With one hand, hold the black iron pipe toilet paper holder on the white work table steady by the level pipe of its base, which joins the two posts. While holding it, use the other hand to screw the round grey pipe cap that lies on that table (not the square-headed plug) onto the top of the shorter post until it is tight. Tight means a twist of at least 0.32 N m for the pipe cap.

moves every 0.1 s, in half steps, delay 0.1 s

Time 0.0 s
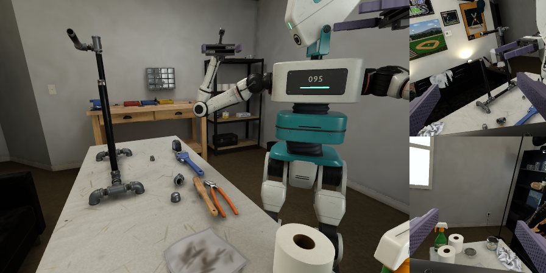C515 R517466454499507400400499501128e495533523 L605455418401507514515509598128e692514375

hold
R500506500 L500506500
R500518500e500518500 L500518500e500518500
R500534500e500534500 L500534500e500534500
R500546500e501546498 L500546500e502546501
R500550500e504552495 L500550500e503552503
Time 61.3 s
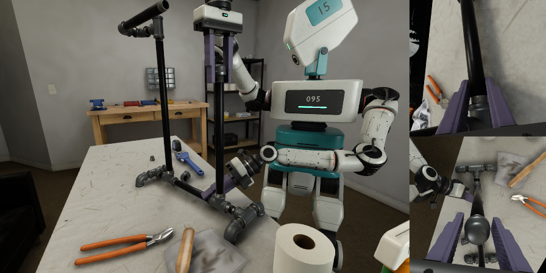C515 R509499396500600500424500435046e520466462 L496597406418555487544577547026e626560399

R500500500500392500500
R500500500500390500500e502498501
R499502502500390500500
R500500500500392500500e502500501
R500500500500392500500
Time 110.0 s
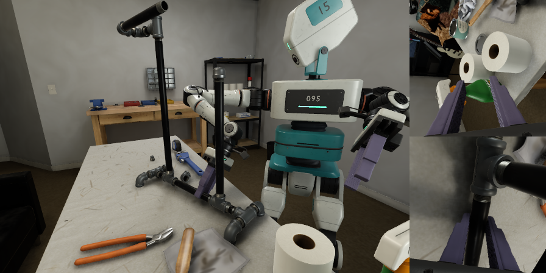C515 R492598410453582467444443440026e485514489 L577552347436553444512578561040e689546377

R481504520
R471504533500502500500e494520552
R457504550
R452504556503508503500
R445504561
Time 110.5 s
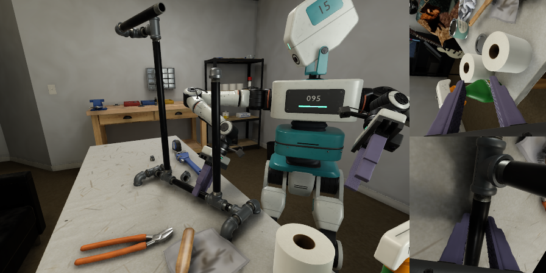C515 R488598415454582466444444439026e484517501 L577552346436553445512578561040e689545377

R440504564502510504500
R431504562
R429504555503512503500
R423504543
R418504537
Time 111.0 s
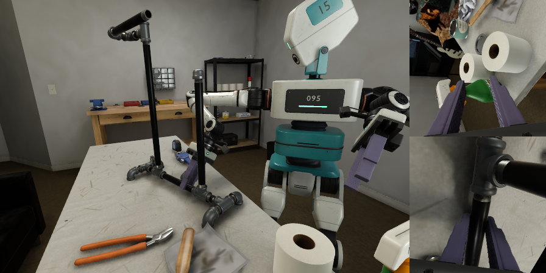C515 R476598426454582467443444440026e486520518 L577552346436553445512578561040e689545377

R413502530
R413502524
R414502520502506504500
R414502520501508506500
R414502526501508506500
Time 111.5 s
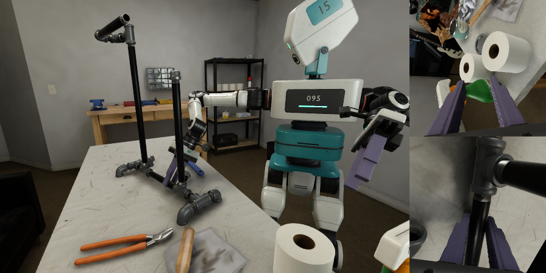C515 R456598432454583469441445442026e489521526 L577552346436553445512578561040e689545377

R417502532501510506500
R422502542501512506500
R424502552501514506500
R427502561502516504500
R430502567502518504500
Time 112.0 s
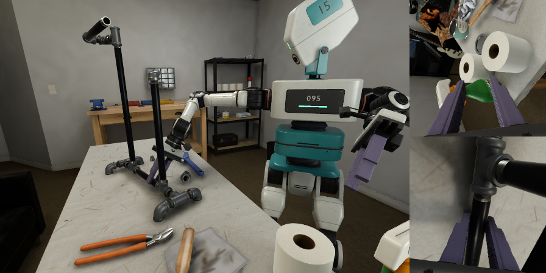C515 R438598440452583470438444445026e490522530 L577552346436553445512578561040e689545377

R435502570502518504500
R436502572502518504500e514510524
R436502575502516504500e514512524
R436502575500516503500
R438502573
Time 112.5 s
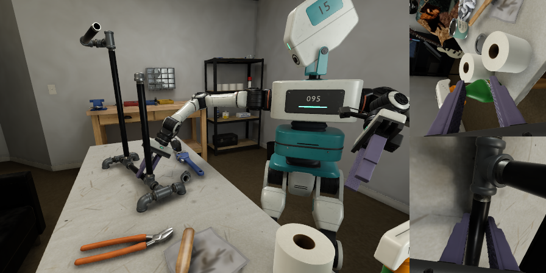C515 R424598454450582474435444449026e494524536 L577552346436553445512578561040e689545377

R440502573500514503500
R440502570
R438502566502514504500
R437502555502514504500
R436502540500514503500
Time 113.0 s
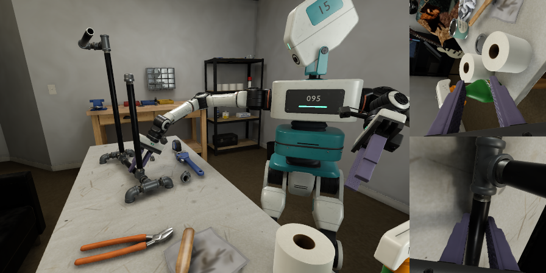C515 R410598468448582476433444452026e494524537 L577552346436553445512578561040e689546377

R435504522502514501500
R435504504502514501500
R440504487502514504500
R448504478502512504500
R459502471500510503500
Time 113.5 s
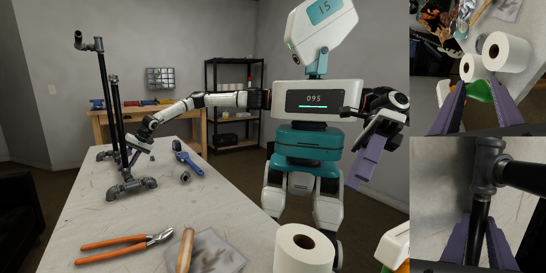C515 R395598469446583483428444459026e488521523 L577552347436553444512578561040e689546377

R470502470500506503500
R478502474500502503500
R485502477500500503500
hold
R496502483
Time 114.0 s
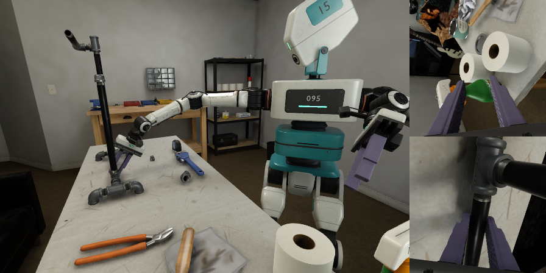C515 R390598465445583487424444465026e485521515 L577552347436553444512578561040e689546377

hold
hold
R499502492502496501520
R500500497500498500500
R500500500
R500498500
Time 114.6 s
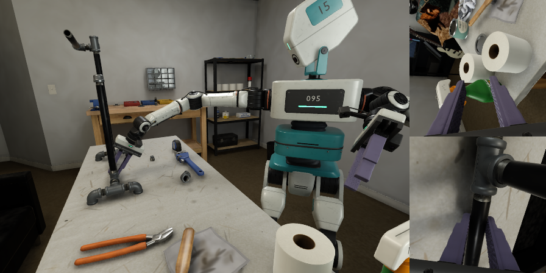C515 R390598465445583487425444465038e486521515 L577552346436553445512578561040e689546377

R504492501
R510482500500500500505
R519470502500502500500
R529460503503504500512
R545452498507510498500
